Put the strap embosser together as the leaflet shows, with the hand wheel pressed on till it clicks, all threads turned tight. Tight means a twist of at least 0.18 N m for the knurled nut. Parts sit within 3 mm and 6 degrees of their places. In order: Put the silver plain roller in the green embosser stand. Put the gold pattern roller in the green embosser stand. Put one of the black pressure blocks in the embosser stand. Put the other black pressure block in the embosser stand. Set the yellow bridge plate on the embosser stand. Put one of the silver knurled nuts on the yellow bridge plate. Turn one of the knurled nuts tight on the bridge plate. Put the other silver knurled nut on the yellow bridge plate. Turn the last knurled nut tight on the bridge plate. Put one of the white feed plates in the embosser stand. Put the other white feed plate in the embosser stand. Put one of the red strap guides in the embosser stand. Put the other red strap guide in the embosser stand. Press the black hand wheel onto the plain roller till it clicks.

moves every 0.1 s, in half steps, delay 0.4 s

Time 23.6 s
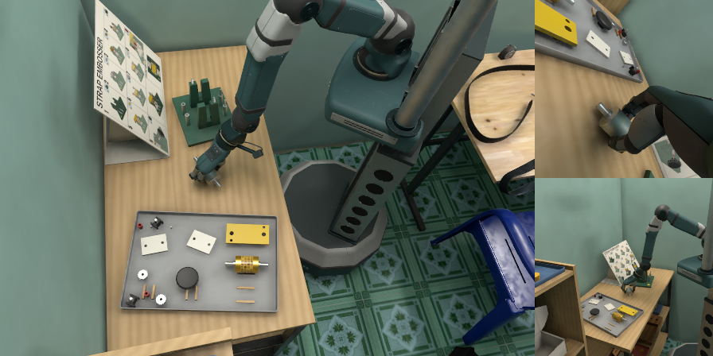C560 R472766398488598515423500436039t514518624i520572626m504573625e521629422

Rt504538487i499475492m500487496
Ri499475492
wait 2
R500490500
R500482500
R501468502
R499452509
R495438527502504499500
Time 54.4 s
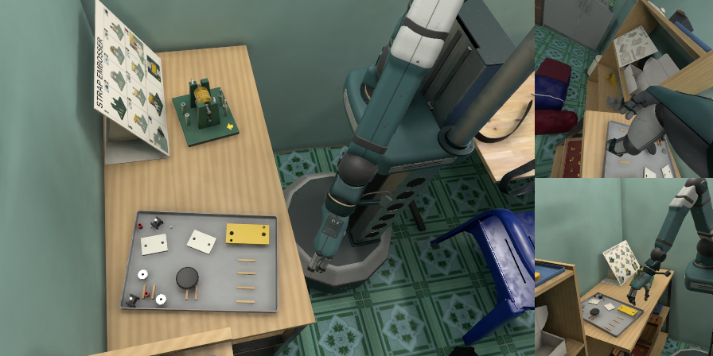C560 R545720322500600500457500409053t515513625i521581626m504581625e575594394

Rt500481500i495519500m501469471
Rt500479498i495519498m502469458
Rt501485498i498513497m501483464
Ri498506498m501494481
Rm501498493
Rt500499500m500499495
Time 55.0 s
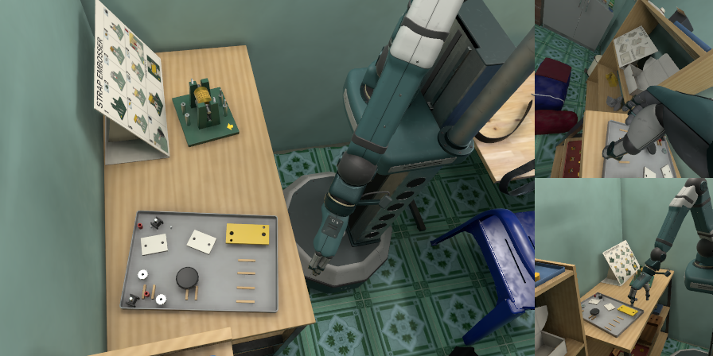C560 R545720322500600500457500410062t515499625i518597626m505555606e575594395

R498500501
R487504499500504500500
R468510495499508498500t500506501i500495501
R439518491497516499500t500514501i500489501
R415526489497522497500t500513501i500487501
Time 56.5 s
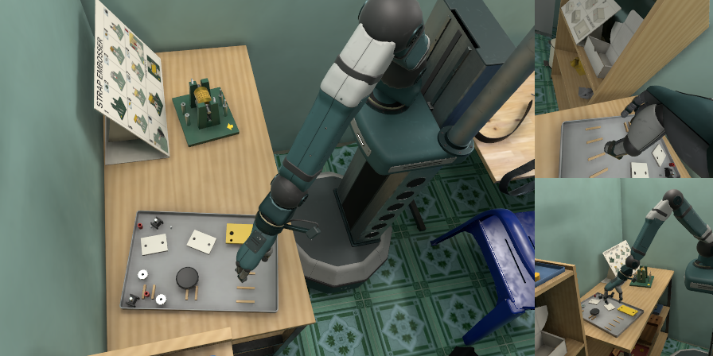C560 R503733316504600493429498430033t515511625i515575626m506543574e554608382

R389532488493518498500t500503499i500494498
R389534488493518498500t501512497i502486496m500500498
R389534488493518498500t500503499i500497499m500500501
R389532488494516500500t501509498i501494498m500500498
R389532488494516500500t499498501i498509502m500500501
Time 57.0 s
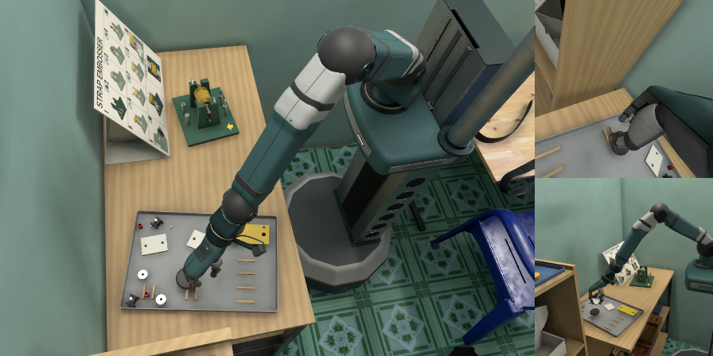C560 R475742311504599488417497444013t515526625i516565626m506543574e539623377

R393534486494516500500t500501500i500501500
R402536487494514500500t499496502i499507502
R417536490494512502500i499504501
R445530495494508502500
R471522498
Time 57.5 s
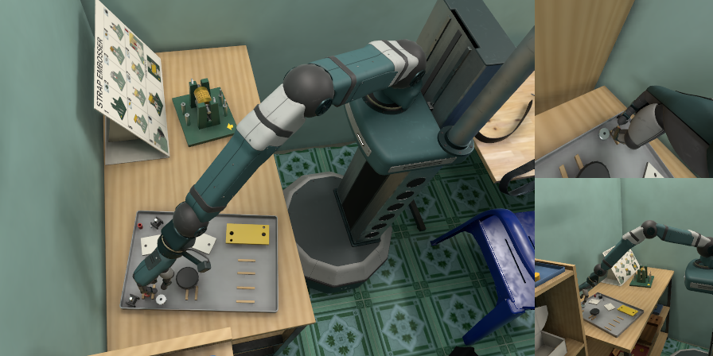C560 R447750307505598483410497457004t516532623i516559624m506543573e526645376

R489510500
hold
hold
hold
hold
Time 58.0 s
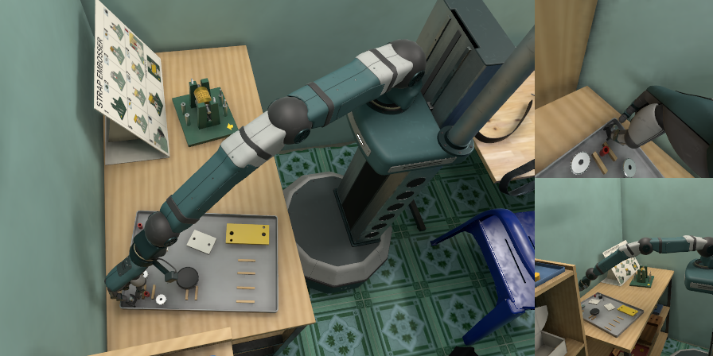C560 R432758305503598479407496464009t515529625i515563625m506544574e520668376

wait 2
R499506498
R498512494
R498518494
R499516496
hold
R500502500500500500500
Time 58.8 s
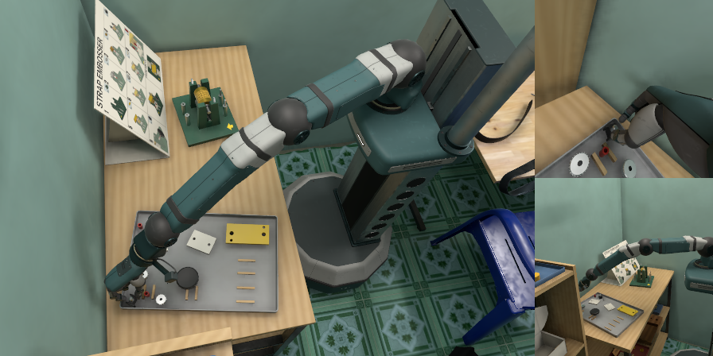C560 R432759305503598479407495464009t515529625i515564625m506544574e520670376

hold
Rt500507500i500496501
R500500500
Ri501495500
Rt500506500i501492500
Rt500505500
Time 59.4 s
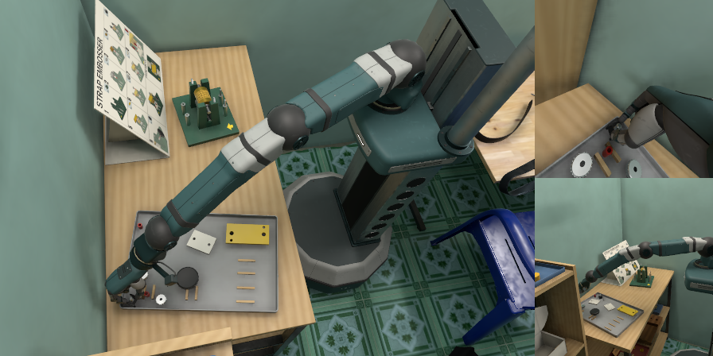C560 R432762304503598479407495464009t515529625i515564625m506544574e520674376

Rt500502499i500497499
Rt500505498i501494497m500500499
Rt501508497i502492496m500500497
Rt501509497i502491497
Ri501492498m500500497
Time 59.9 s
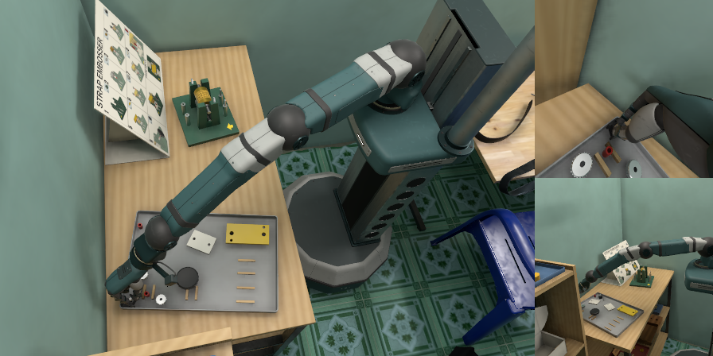C560 R432761304503598479407495464000t515536625i516558627m506543574e520674376

Rm500500497
Ri501491497m500500497
hold
R500496500m500500497
R500490500
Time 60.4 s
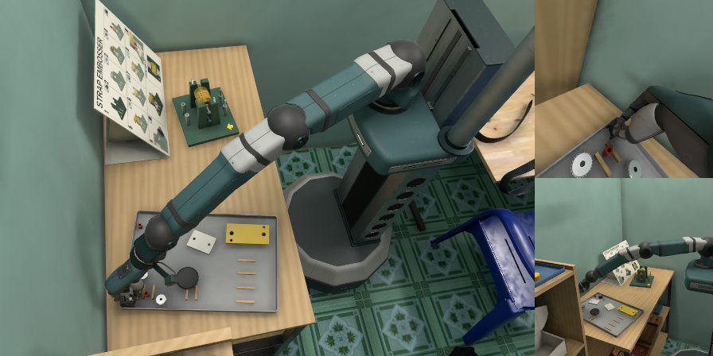C560 R432762304503598479407495464000t515537624i516557626m506544571e520674376

R502482506
R506472515t501508498m500501498
R515468535500504500500
R527470561500506500500
R535476583500508500500
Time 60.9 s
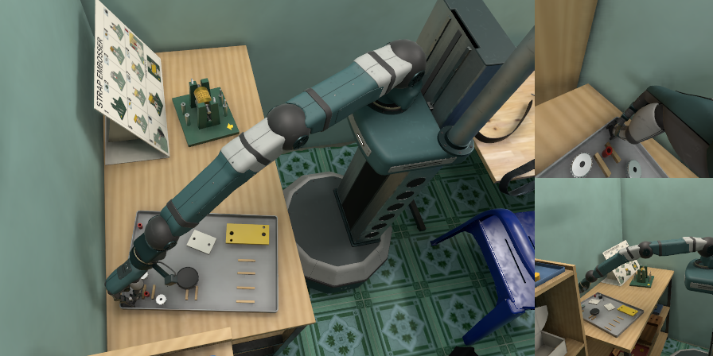C560 R432761304503598479407495464000t515537624i516557626m506544567e520673376

R540484596502508499500
R543492599501510497500
R543498599501510497500
R543502599502510499500
R542504602502510499500
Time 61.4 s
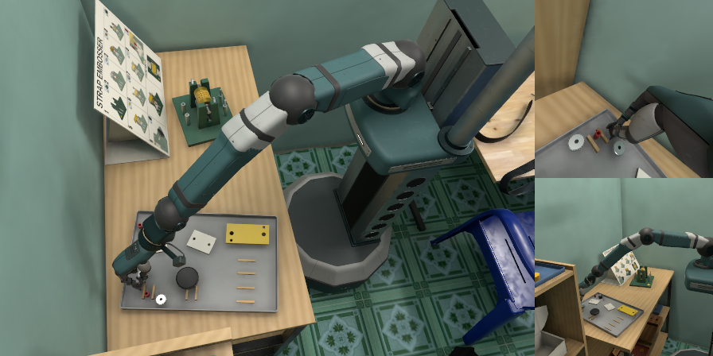C560 R436754316502598478406494467000t515537625i516557626m506545565e520652380

R542504602501512497500
R542504602501514497500
R542504602502514499500
R542504602502514499500
R542504602502514499500
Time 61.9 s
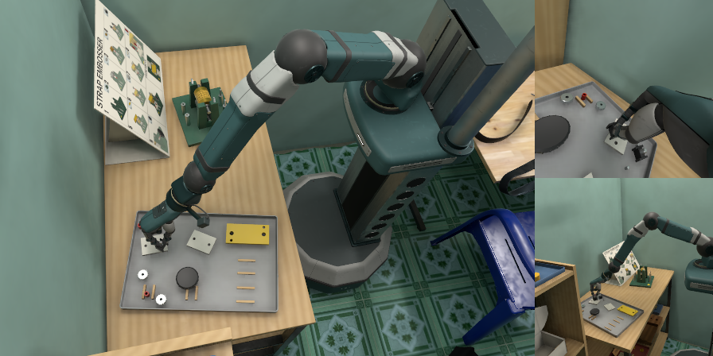C560 R448753341500598478403494476000t515537625i516557626m506545565e522634389

R542504602502516499500
R541506600500516500500
R541512600500518500500
R538518597501518497500
R536522591501518497500
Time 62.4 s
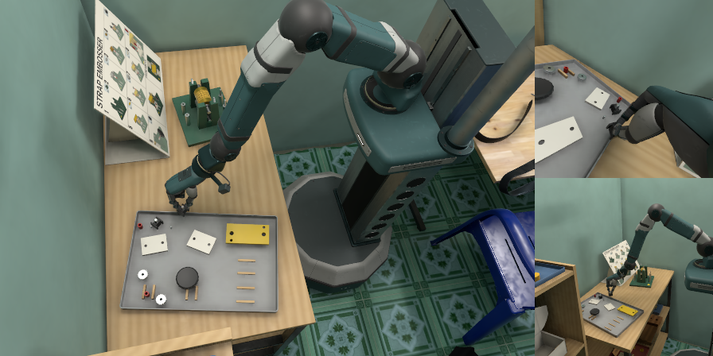C560 R459754367498598479401495488000t515537625i516557626m506545565e523625399

R528524571502514499500
R517526547500508500500
R509524524500504500500
R502518512502502499500
R500508504
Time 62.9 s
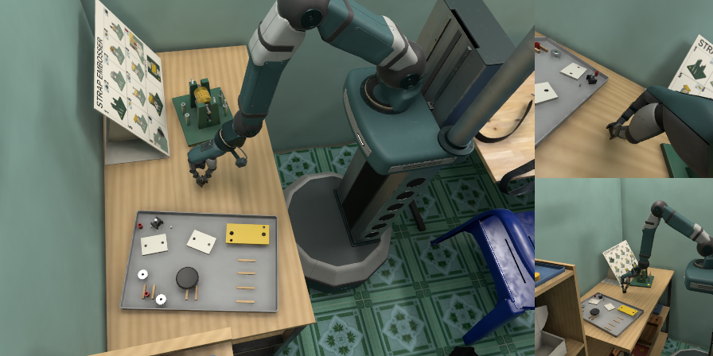C560 R470757392495598479400495503000t515537625i516557626m506545565e522622410

hold
hold
R500502500509488501500
R499502498520476501500
R500502496524470502500
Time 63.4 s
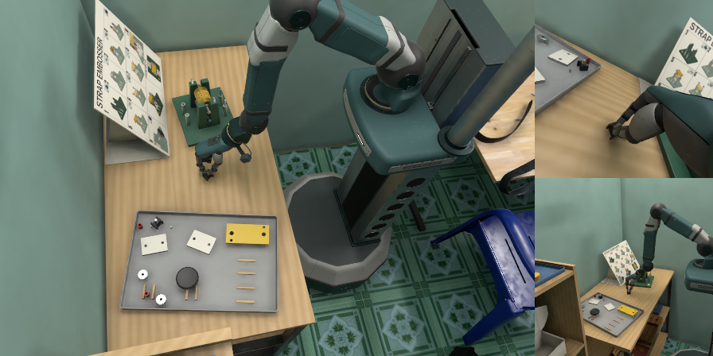C560 R472762398494598480400495508000t515537625i516557626m506545565e519626413

R500500494524470502500
R500500496523470504500
R500500496524470506500
R502500495522470507500
R502500495522472507500t501507498i501494498
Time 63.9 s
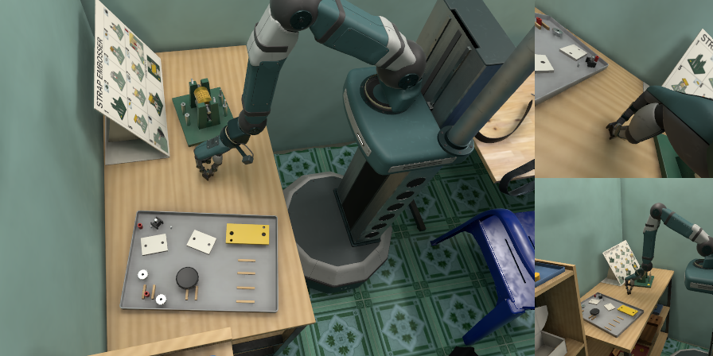C560 R472763398495599490400495493000t515537625i516556626m506545565e519626412

R501502497515482505500t500502499i500498499
Rt500499500i500501500
Rt500497500i500503500
R500500500500500500500t500495500i499505500
Rt500493500i499508500m500499503
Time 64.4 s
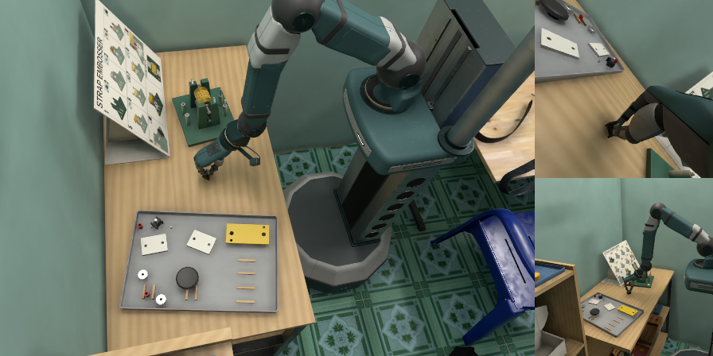C560 R472763398490599509406494466000t515537625i516557626m506545565e520625411

R500500500t500495500i499506500m500499504
Rt500498500i500503500
Rm500498504
Ri500499500m500499504
hold
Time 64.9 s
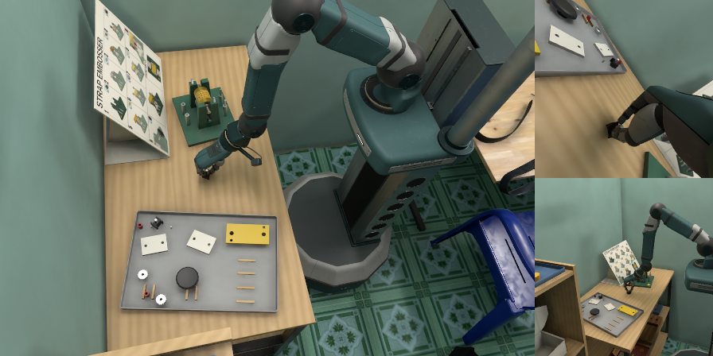C560 R472763398489599511408494462007t515531625i515562626m506545566e519625410

Rm500500502
Rm500501502
hold
hold
R500494500
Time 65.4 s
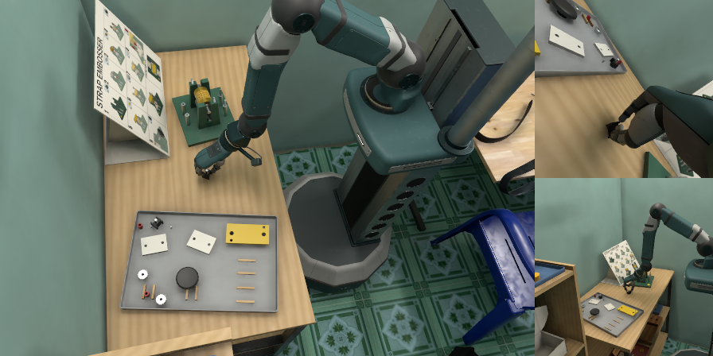C560 R472763398489599511408494462009t515529625i515564626m506543573e519626410

R501490502497504499500
R500486504493510498500
R498486505488518496500
R496488508483524495500
R495492510479528495500
R495496510479530495500
R495496510481528494500
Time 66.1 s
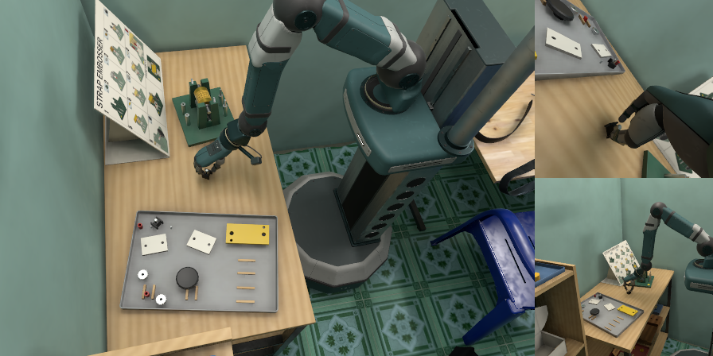C560 R472761398490599509406493466009t515529625i515564626m506544574e520624411

R496498508486520497500
R498498505491512499500
R499500503496506500500
hold
R501500502
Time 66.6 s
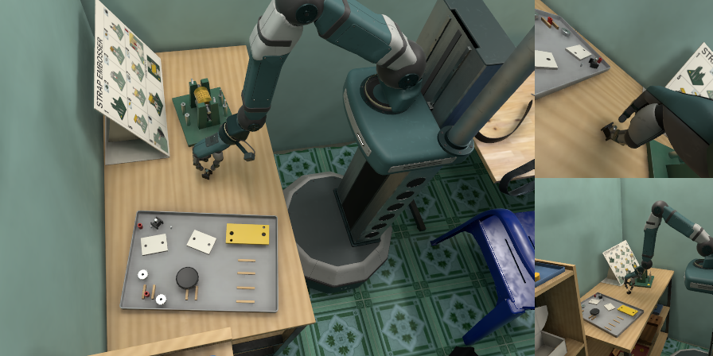C560 R471759400495600493401494490009t515529625i515564626m506544574e521623413

hold
hold
hold
hold
hold
R499506498
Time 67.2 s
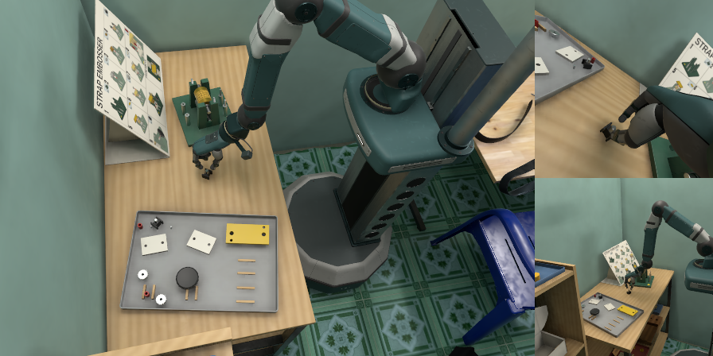C560 R471759400495599489400495496009t515529625i515564626m506544574e521623414

R500512494
R500518494500498500500
R500518496
hold
R500502500
hold
Rt500506500i500494500
hold
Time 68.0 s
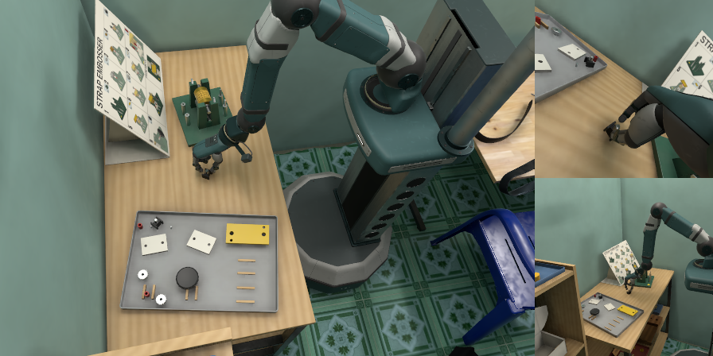C560 R471762399495599489400495495009t515529625i515564626m506544574e519625413

Rt500506500i501493500
Rt500506500i501493500
Rt500506500i501493500
Rt500504498i501495498
Rt500507497i501492496m500500497
Rt501508497
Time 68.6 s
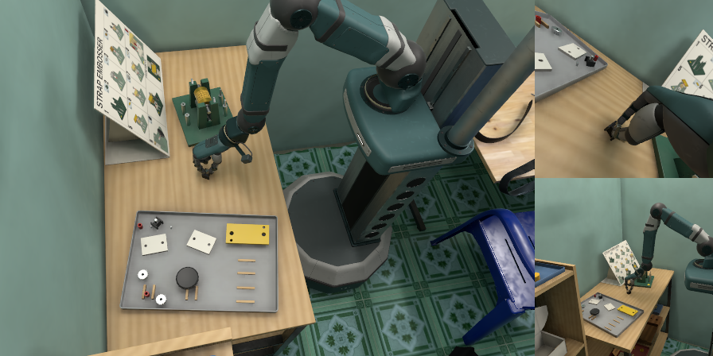C560 R471762399495599489400495495001t515535625i516558626m506544574e519626413

Rt501509497i501495497m500500497
Rt502507498m500500497
hold
Rm500500497
hold
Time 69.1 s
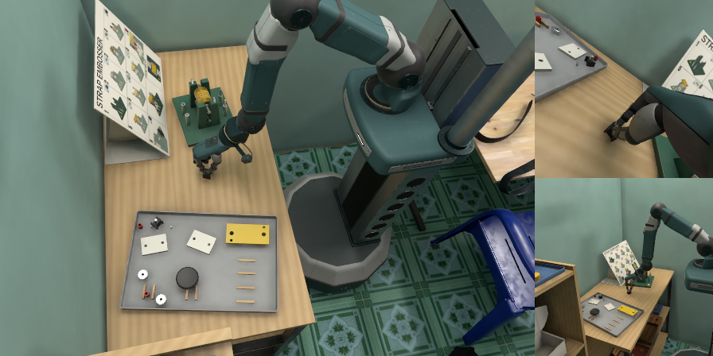C560 R471762399495599489400495495000t515535625i516555626m506544572e519626413

R500500500504494500500m500500497
R499502498513482501500
R500502496520472503500
R500500496524468506500m500501498
R502500495524468506500
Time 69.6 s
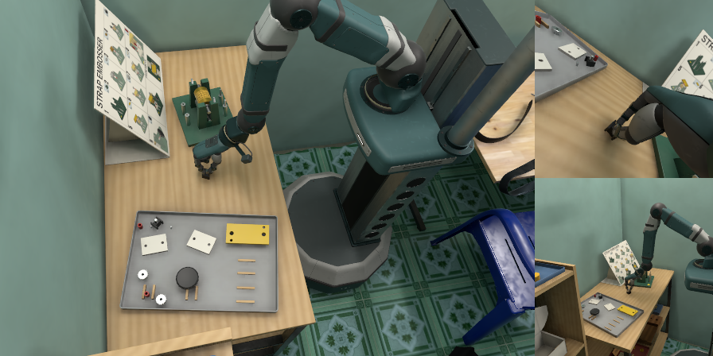C560 R471762399495599489400495495000t515536624i516556626m506544568e519626413

R502500495522470507500
R502502495522470509500
R503502497521472511500
R503502497516478509500t500503499i500497499
Rt499500500i500499500
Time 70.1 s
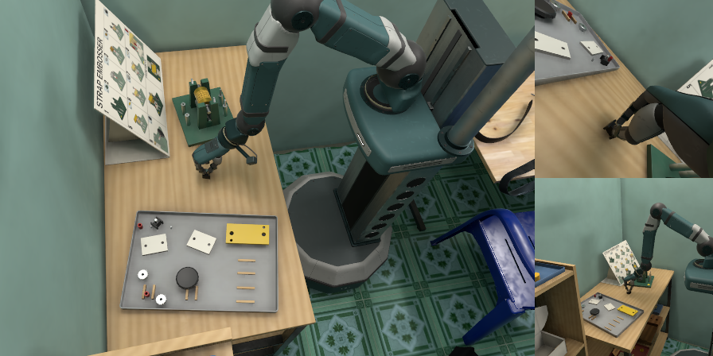C560 R471763399492600505404494472000t516536624i516556626m506545565e519625412

R500502500503496501500t500498500i500502500
Rt500496500i500504500
Rt500494500i499507500m500500502
Ri499507500m500499505
Rt500498500i499504500m500500504
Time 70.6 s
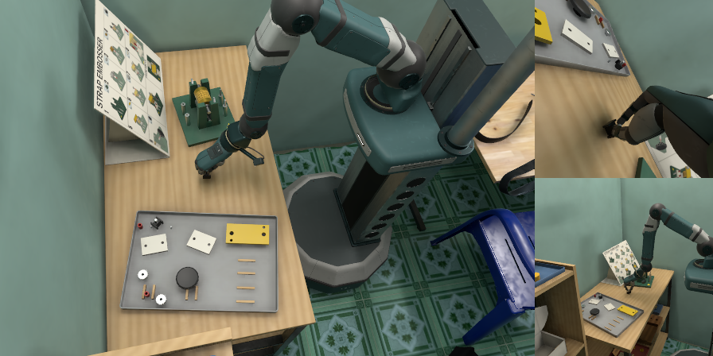C560 R471763399483597518413493452001t515535624i516557626m506545565e519626410

Rm500499506
Rm500499505
hold
hold
R500494500m500500501
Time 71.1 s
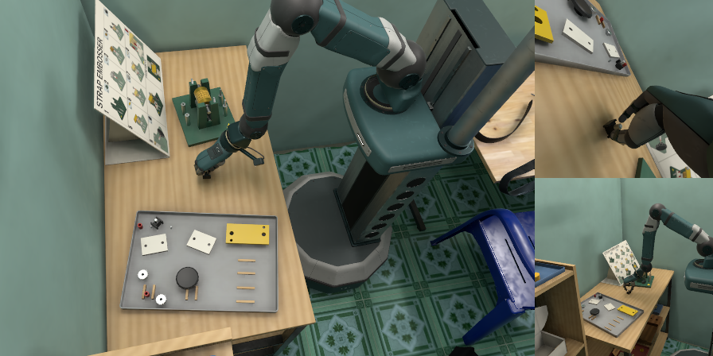C560 R471763399482597518413493451010t515529625i515564626m507544568e519626410

R500490500497502499500
R501488502495508498500
R500486504490512497500
R496488506485518495500
R496494506483524494500
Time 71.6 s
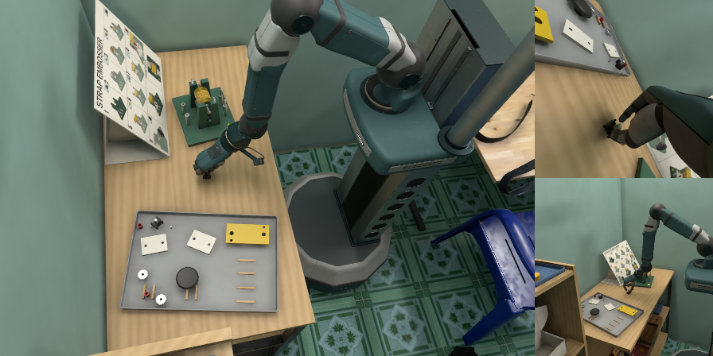C560 R471762399482597518413493452009t515530625i515564626m507543573e519626410

R496496508480526492500
R496496508481526494500
R496496508481526494500
R496496508481526494500
R496496508483524494500
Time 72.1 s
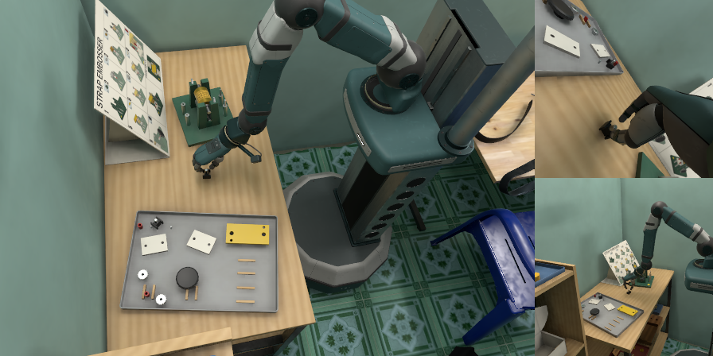C560 R471760399488599510407492464009t515530625i515564626m507543574e521623412

R498498507485522495500
R498498507488516496500
R500500504493510498500
hold
R500500500498502501500
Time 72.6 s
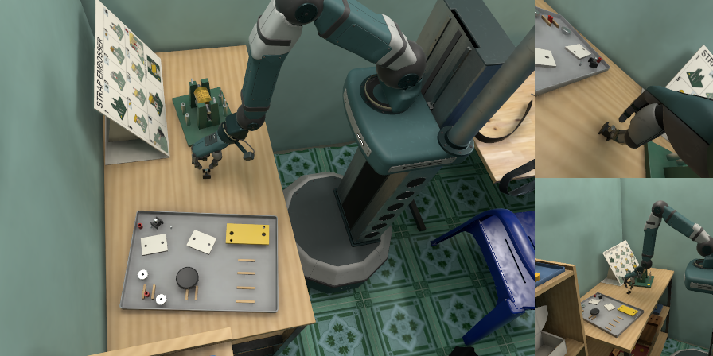C560 R470759401494600495401493488009t515530625i515564626m507543574e521623414

hold
hold
hold
hold
hold
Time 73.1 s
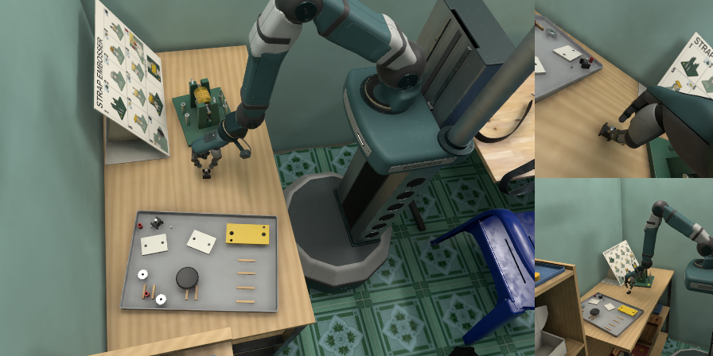C560 R470759401495599489400495497009t515530625i515564626m507543574e521622415

R501506497502498499500
R504514492
R504518492500498500500
R502518495
R501512497
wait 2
R500500500t500505500i501494500
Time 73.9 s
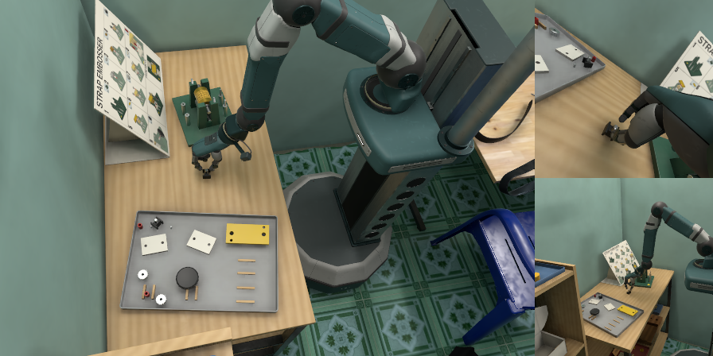C560 R471761400495599489400495496009t515530625i515564626m507543574e520624414

hold
Rt500505500i501493500
Rt500505500i501494500
Rt500505500i501494500
Rt500502499i500497499
Rt501506498i501493497m500500498
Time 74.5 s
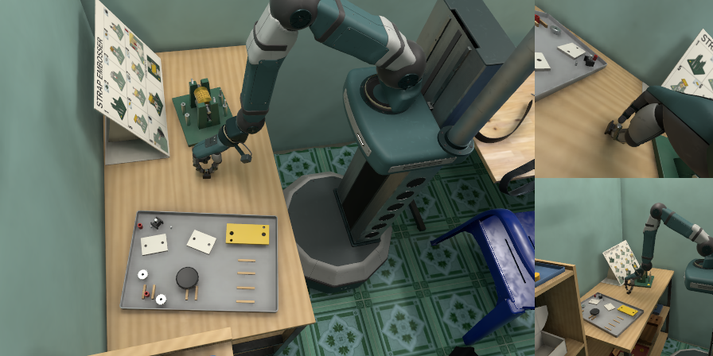C560 R471763400495599489400495496004t515533625i516560626m507543574e519626413

Rt501507497i501492496m500500497
Rt500509497i501492497m500500497
Ri501492498m500500497
Rt501508498m500500497
Rm500500497
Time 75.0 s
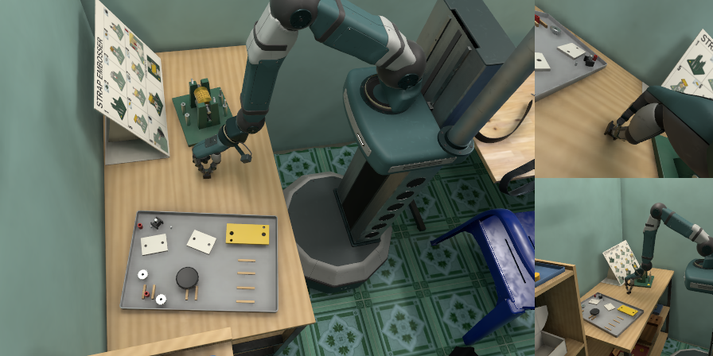C560 R471763400495599489400495496000t515535625i516556626m507543573e519626413

hold
R500500500502498499500m500500497
R499500498511486500500
R501502497518476502500
R500502496523470504500m500501498
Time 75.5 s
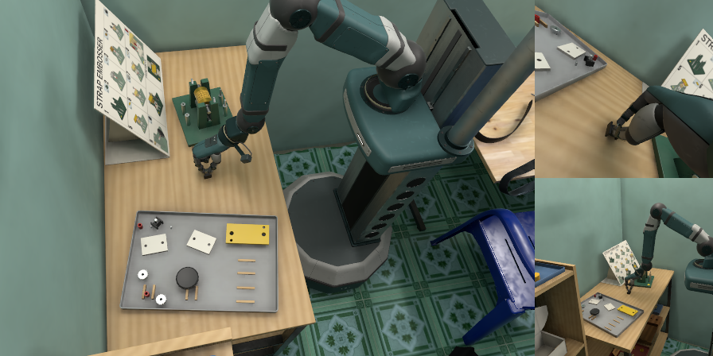C560 R471763400495599489400495496000t514536624i516556626m507543569e519626413

R502502495524468506500
R502502495522470507500
R503502497522470509500
R503502497522470509500
R503502497521474509500t501506498i501494498
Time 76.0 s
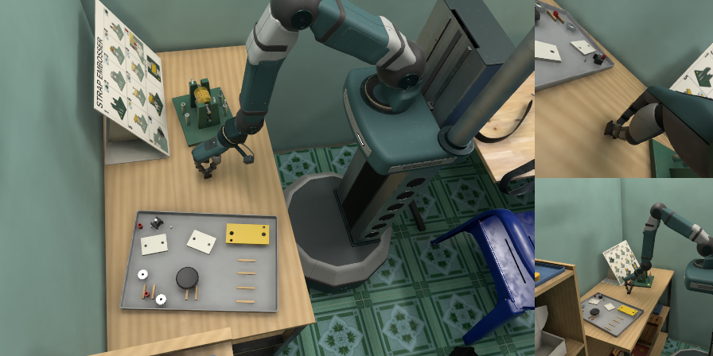C560 R471763400494600500402494481000t515536624i516556626m507544565e519626413

R502502499513484506500t500502499i500498499
R502502499t500499500i500501500
Rt500497500i500503500
R500502500500500500500t500495500i500505500
R500500500t500493500i499509499m500501503
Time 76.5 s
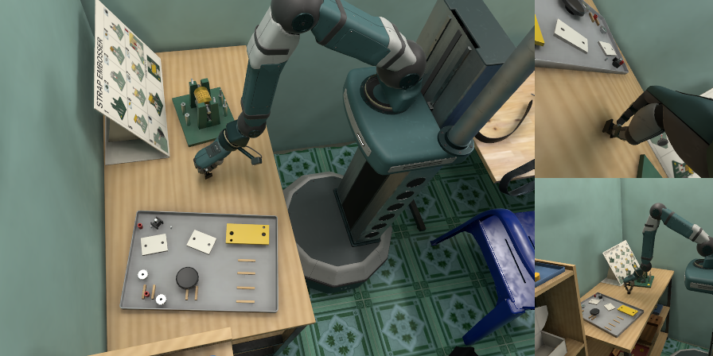C560 R471763399485597517411494454000t515536624i516556626m507545564e519626411

Rt500497500i499506500m500501504
Ri499503500m500500505
Rm499498507
Rm499498505
Rm500499504
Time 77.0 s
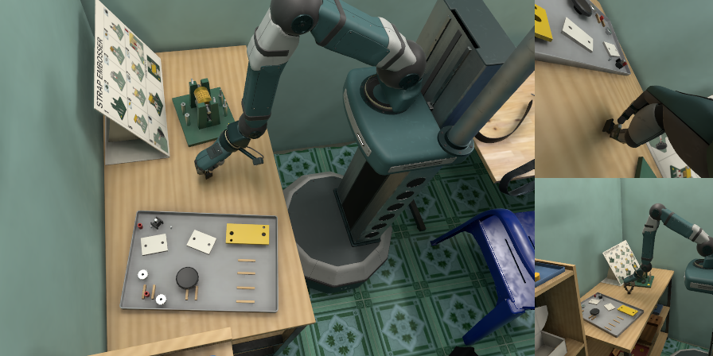C560 R471763399483597518413494452007t515530624i516561626m507545565e519626410

hold
hold
R500496500
R500490500498504501500
R499486503493510498500
R498486505488516496500
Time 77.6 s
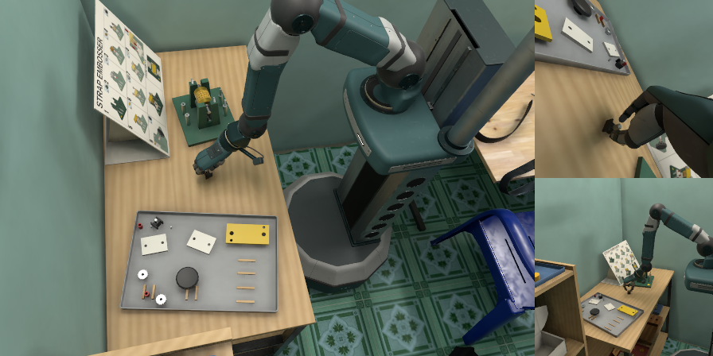C560 R471763399483597518413494452009t515529624i515564626m507543574e519626410

R498490505483522495500
R498496505479526495500
R496498508477528496500
R497498510477530496500
R497498510477528496500
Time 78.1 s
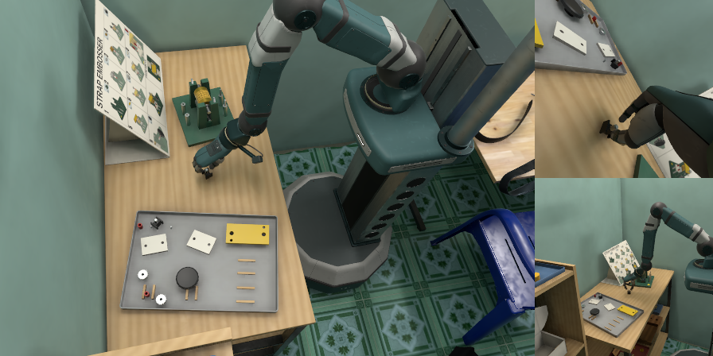C560 R471760400485598515410493458009t515530624i515564626m507543574e520624411

R496498508479528495500
R496498508479528495500
R496498508477528496500
R499498509479528495500
R499498509480526497500
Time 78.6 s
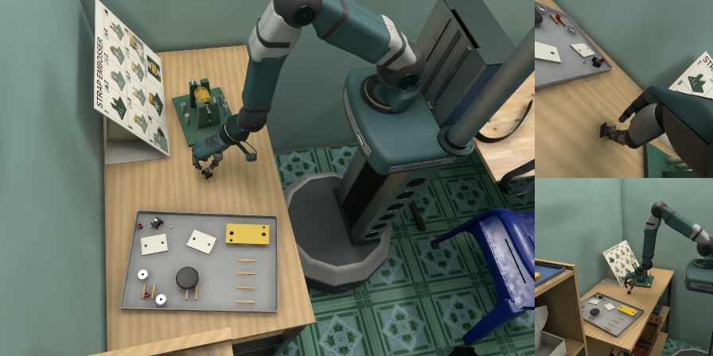C560 R470760401491600498402491483009t515530624i515564626m507543574e520624413

R500498504484518497500
R499500503491512499500
R499500503
hold
R501500502500500500500
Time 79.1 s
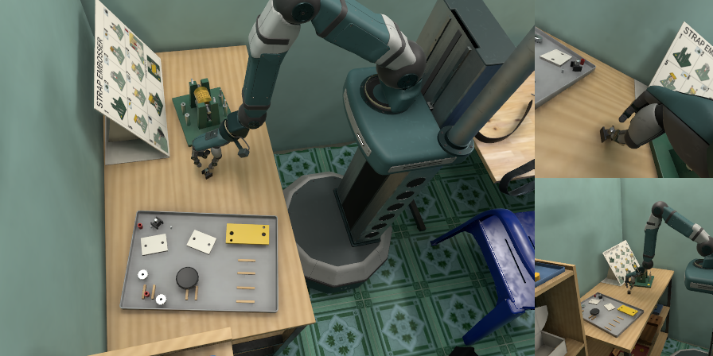C560 R470759402492598481401494510009t515530624i515564626m507543574e520624415

hold
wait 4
R504506494
R507512489500498500500
R507516489
R504516492500498500500
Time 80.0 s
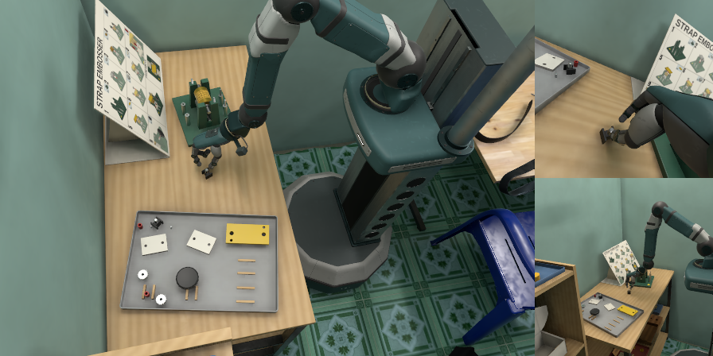C560 R470759402492597477401495515009t515530624i515564626m507543574e520624416

R503512497
hold
hold
Rt500505500i501494500
hold
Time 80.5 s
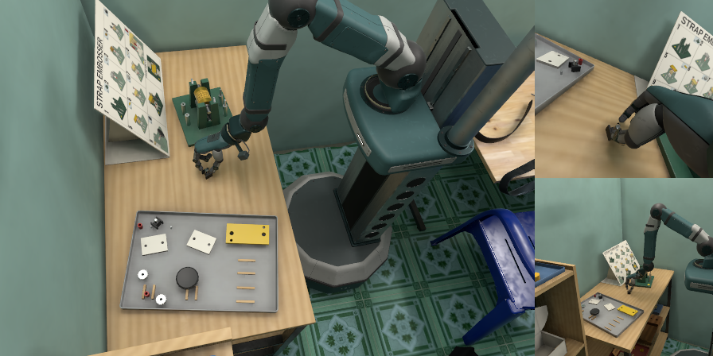C560 R471762400492597477401495514009t515530624i515564626m507543574e518626415

Rt500505500i501494500
Rt500505500i501494500
Rt500505500i501494500
Rt500501500i500497500
Rt500504498i500495497m500500499
Rt501507497i501492496m500500497
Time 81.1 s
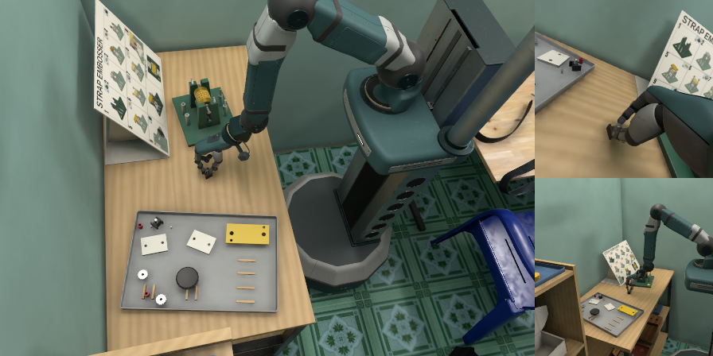C560 R471763400492597477401495514002t515534624i516559626m507543574e518627414

Ri501493497
Rt501508498i501492498m500500497
Rm500500497
Rm500500497
Rm500500497
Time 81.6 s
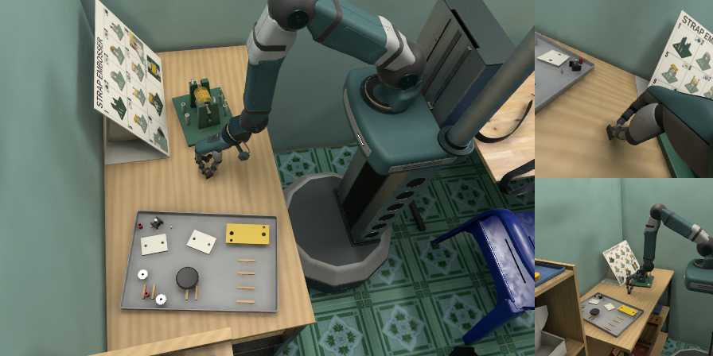C560 R471763400492597477401495514000t515535624i516556625m507543573e518627414

R500498500
R500494500m500500497
R500488500
R500486500
R500486500m500501498
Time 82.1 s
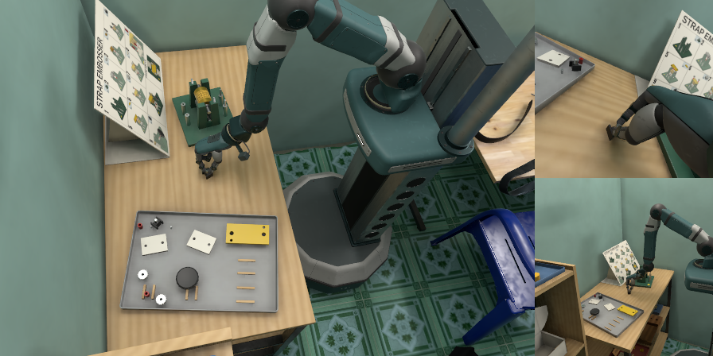C560 R471763400492597477401495514000t515535624i516556626m507543568e518627414

hold
hold
hold
hold
hold
